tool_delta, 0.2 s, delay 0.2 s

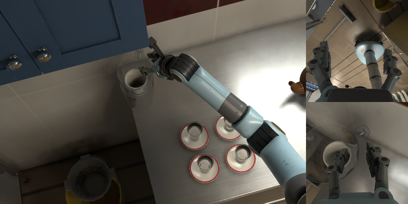R -108 1258 679, -53 71 46, 68 3 73, 42. L -450 1277 18, 0 100 0, 51 0 86, 104. Camera 1457, -6 92 39, 100 7 0

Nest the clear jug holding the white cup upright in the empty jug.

R515498447500500500520 L500500500
